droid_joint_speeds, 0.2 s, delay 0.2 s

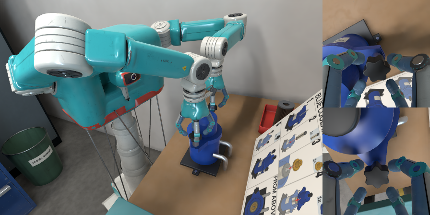R joints 114 21 -103 85 118 -65 123, 426 21 194, 0 0 -100, 69 -73 0, 48, tips 0 -31 123, 30 0 123, 0 30 123, -30 0 123. L joints 78 58 -68 122 -88 90 -155, 376 188 190, -1 0 -100, -57 82 0, 46, tips 0 29 123, 30 0 123, 0 -31 123, -30 0 123. Torso joints 426. Base. Camera 713 -342 596, -64 54 -54, 69 71 -12

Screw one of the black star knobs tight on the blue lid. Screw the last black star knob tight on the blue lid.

[-0.19, 0.03, 0.24, 0.00, -0.25, -0.20, -2.03, 0.62, 0.000, 0.000, 0.000, 0.000, 0.000, 0.000, 0.000, 0.000, 0.000, 0.000, 0.000, 0.000, 0.02, -0.02, -0.03, 0.00, -0.02, 0.01, 2.20, 0.63, 0.000, 0.000, 0.000, 0.000, 0.000, 0.000, 0.000, 0.007, 0.002, 0.000, 0.000, 0.000, 0.004, 0.000, 0.000, 0.00]
